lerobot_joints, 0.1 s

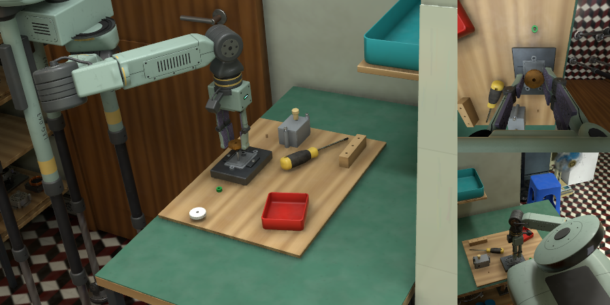R joints 65 107 -81 121 -70 89 147, 627 -13 101, 0 0 -100, -100 1 0, 36. Torso joints 611. Base. Camera 1503 -1283 1008, -49 70 -52, 85 52 -11
{"j1.pos": 65.1, "j2.pos": 107.3, "j3.pos": -80.7, "j4.pos": 120.5, "j5.pos": -70.5, "j6.pos": 88.9, "j7.pos": 147.1, "grip.pos": 30, "t1.pos": 610.8, "forward.pos": 0.0, "left.pos": 0.0, "turn_left.pos": 0.0}

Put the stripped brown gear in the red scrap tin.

{"j1.pos": 64.6, "j2.pos": 106.8, "j3.pos": -81.6, "j4.pos": 117.1, "j5.pos": -71.3, "j6.pos": 89.6, "j7.pos": 142.2, "grip.pos": 25, "t1.pos": 610.8, "forward.pos": 0.0, "left.pos": -0.2, "turn_left.pos": 0.0}
